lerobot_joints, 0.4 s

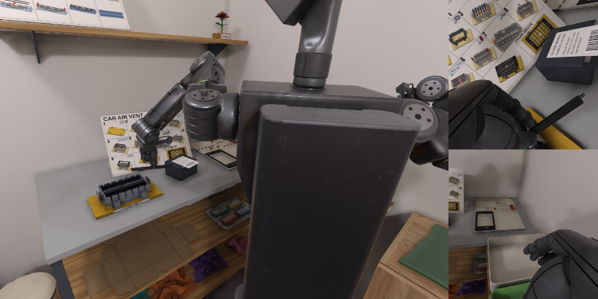R joints -40 68 65 140 106 -73 35, 325 -269 359, -11 51 -85, 98 18 -2, 81, tips 13 -10 103, 18 89 104, 3 90 105, -11 90 102, -24 88 86. L joints 107 4 129 119 -46 -57 -118, 376 476 136, -6 -4 -100, -90 -43 7, 0, tips 13 -33 104, 20 -45 106, 6 -47 105, -8 -34 53, -18 -34 48. Torso joints 785. Base. Camera -426 125 578, 91 7 -40, 9 -99 4
{"right_j1.pos": -39.7, "right_j2.pos": 67.6, "right_j3.pos": 65.4, "right_j4.pos": 140.4, "right_j5.pos": 105.9, "right_j6.pos": -72.5, "right_j7.pos": 35.3, "right_grip.pos": 100, "right_thumb_x.pos": 12.6, "right_thumb_y.pos": -10.3, "right_thumb_z.pos": 103.3, "right_index_x.pos": 17.7, "right_index_y.pos": 89.0, "right_index_z.pos": 104.3, "right_middle_x.pos": 3.3, "right_middle_y.pos": 89.5, "right_middle_z.pos": 105.3, "right_ring_x.pos": -10.5, "right_ring_y.pos": 89.9, "right_ring_z.pos": 102.2, "right_little_x.pos": -23.6, "right_little_y.pos": 87.9, "right_little_z.pos": 85.7, "left_j1.pos": 107.5, "left_j2.pos": 3.9, "left_j3.pos": 128.9, "left_j4.pos": 119.3, "left_j5.pos": -46.4, "left_j6.pos": -56.9, "left_j7.pos": -117.8, "left_grip.pos": 0, "left_thumb_x.pos": 12.5, "left_thumb_y.pos": -33.1, "left_thumb_z.pos": 104.5, "left_index_x.pos": 20.5, "left_index_y.pos": -45.3, "left_index_z.pos": 106.2, "left_middle_x.pos": 5.6, "left_middle_y.pos": -46.8, "left_middle_z.pos": 104.9, "left_ring_x.pos": -8.0, "left_ring_y.pos": -33.9, "left_ring_z.pos": 52.5, "left_little_x.pos": -18.2, "left_little_y.pos": -33.5, "left_little_z.pos": 48.0, "t1.pos": 784.8, "forward.pos": 0.0, "left.pos": 0.0, "turn_left.pos": 0.0}

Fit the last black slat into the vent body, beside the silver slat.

{"right_j1.pos": -39.6, "right_j2.pos": 67.6, "right_j3.pos": 65.5, "right_j4.pos": 140.4, "right_j5.pos": 106.0, "right_j6.pos": -72.6, "right_j7.pos": 35.4, "right_grip.pos": 100, "right_thumb_x.pos": 12.5, "right_thumb_y.pos": -10.3, "right_thumb_z.pos": 103.3, "right_index_x.pos": 17.8, "right_index_y.pos": 89.0, "right_index_z.pos": 104.3, "right_middle_x.pos": 3.3, "right_middle_y.pos": 89.5, "right_middle_z.pos": 105.3, "right_ring_x.pos": -10.6, "right_ring_y.pos": 89.9, "right_ring_z.pos": 102.2, "right_little_x.pos": -23.7, "right_little_y.pos": 87.8, "right_little_z.pos": 85.8, "left_j1.pos": 102.1, "left_j2.pos": 6.4, "left_j3.pos": 129.6, "left_j4.pos": 116.2, "left_j5.pos": -29.7, "left_j6.pos": -52.8, "left_j7.pos": -115.3, "left_grip.pos": 0, "left_thumb_x.pos": 13.1, "left_thumb_y.pos": -36.3, "left_thumb_z.pos": 103.6, "left_index_x.pos": 20.0, "left_index_y.pos": -43.3, "left_index_z.pos": 105.6, "left_middle_x.pos": 5.4, "left_middle_y.pos": -45.4, "left_middle_z.pos": 104.1, "left_ring_x.pos": -8.0, "left_ring_y.pos": -33.9, "left_ring_z.pos": 52.4, "left_little_x.pos": -17.9, "left_little_y.pos": -33.5, "left_little_z.pos": 47.7, "t1.pos": 784.1, "forward.pos": 0.1, "left.pos": 0.0, "turn_left.pos": 0.0}
